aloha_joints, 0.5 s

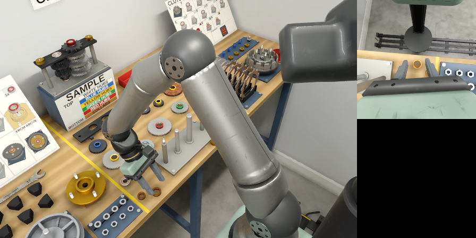R joints -1 32 9 117 -6 63 4, 377 49 45, -49 -9 -86, -17 99 0, 46. Torso joints 547. Base. Camera -32 361 816, 49 -52 -70, -75 -66 -3
[-0.015, 0.550, 0.166, 2.037, -0.097, 1.092, 0.076, 0.42, 0.547, 0.000, 0.000, 0.000]

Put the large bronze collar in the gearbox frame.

[-0.018, 0.574, 0.163, 2.039, -0.100, 1.064, 0.081, 0.42, 0.547, 0.000, 0.000, 0.000]
